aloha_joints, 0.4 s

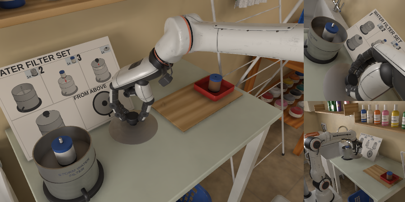R joints -11 -5 106 4 53 -45, 573 171 153, 1 0 -100, 84 55 0, 31, tips 21 40 176, 34 92 178, 9 92 177, -14 58 82, -31 58 74. Torso joints 386. Camera 119 478 630, 60 -51 -62, -65 -76 -1
[-0.193, -0.087, 1.845, 0.074, 0.926, -0.792, 0.23, 0.021, 0.040, 0.176, 0.034, 0.092, 0.178, 0.009, 0.092, 0.177, -0.014, 0.058, 0.082, -0.031, 0.058, 0.074, 0.386]

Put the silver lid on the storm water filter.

[-0.299, -0.033, 1.599, -0.103, 1.123, -0.655, 0.12, 0.023, 0.067, 0.168, 0.032, 0.077, 0.174, 0.008, 0.079, 0.173, -0.014, 0.060, 0.079, -0.031, 0.060, 0.072, 0.386]
